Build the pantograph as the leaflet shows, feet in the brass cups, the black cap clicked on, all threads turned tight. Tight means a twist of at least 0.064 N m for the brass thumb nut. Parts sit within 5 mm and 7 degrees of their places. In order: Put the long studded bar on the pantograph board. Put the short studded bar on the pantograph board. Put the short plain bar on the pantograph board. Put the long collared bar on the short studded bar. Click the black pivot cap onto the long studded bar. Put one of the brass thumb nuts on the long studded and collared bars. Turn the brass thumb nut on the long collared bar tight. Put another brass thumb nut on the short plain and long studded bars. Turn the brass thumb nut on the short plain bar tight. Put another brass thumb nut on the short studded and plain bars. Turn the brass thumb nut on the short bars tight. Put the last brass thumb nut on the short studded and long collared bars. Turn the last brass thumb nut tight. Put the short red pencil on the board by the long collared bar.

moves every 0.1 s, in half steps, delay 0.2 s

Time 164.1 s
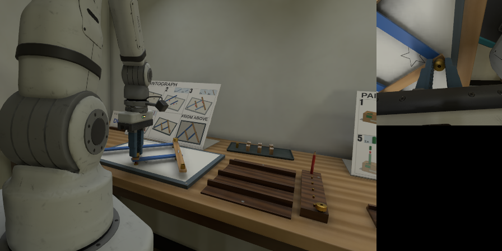C511 R464552410500600500444500417019e458420354

R500500500500618500500
R500500500500592500500
R500500500500544500500
hold
hold
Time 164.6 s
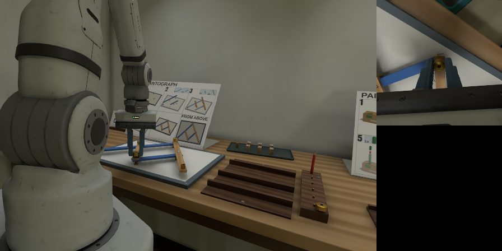C511 R464553410500600500401500489019e458420354

R500500500500500500510
R500500500500500500508
hold
hold
R500498500500492500500
R500498500500452500500
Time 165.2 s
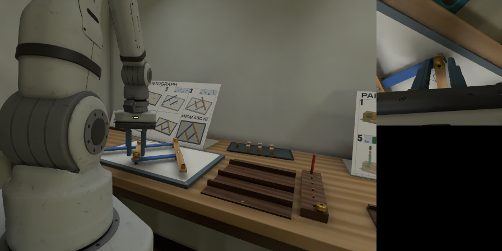C511 R464553410500600500401500489027e458420354

R500500500500410500500
R500500500500390500500
R500500500500386500500
R500500500500386500500
R500500500500386500500
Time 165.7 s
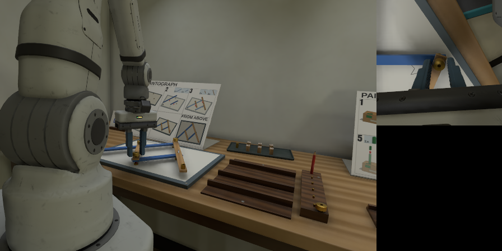C511 R464552410500600500437500422027e458420354

R500500500500386500500
R501500498498386499500
R501500498498386499500
R500500500499394502500
R500498500499434502500
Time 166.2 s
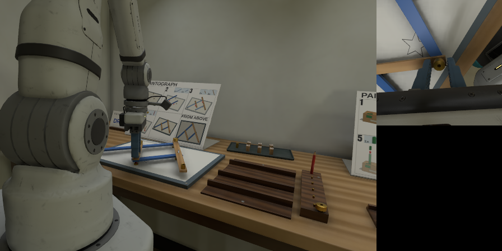C511 R464553410501600500529500404027e457420354

hold
hold
hold
R500500500500500500487
hold
hold
